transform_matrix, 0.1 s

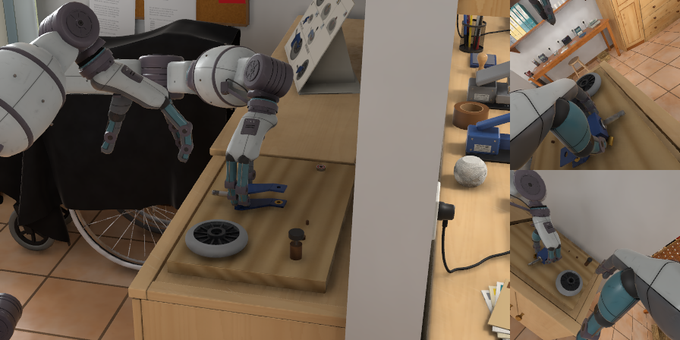R 647 -250 260, 0 0 -100, 100 0 0, 119, tips 21 -14 152, 30 130 154, 6 130 155. L 801 -35 64, 0 0 -100, 19 98 0, 46, tips 22 -23 153, 30 -90 155, 6 -89 154. Camera 984 -1634 916, -9 89 -45, 100 10 0
right matrix: 0.000 1.000 0.001 0.647 1.000 0.000 0.000 -0.250 0.000 0.001 -1.000 0.260; gripper: 0.119; thumb: 0.021 -0.014 0.152; index: 0.030 0.130 0.154; middle: 0.006 0.130 0.155
left matrix: -0.983 0.185 -0.001 0.801 0.185 0.983 0.001 -0.035 0.001 0.001 -1.000 0.064; gripper: 0.046; thumb: 0.022 -0.023 0.153; index: 0.030 -0.090 0.155; middle: 0.006 -0.089 0.154

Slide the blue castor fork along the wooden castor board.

right matrix: 0.001 1.000 0.001 0.647 1.000 -0.001 -0.001 -0.250 -0.001 0.001 -1.000 0.260
left gripper: 0.024; thumb: 0.023 -0.041 0.150; index: 0.030 -0.077 0.153; middle: 0.006 -0.084 0.153
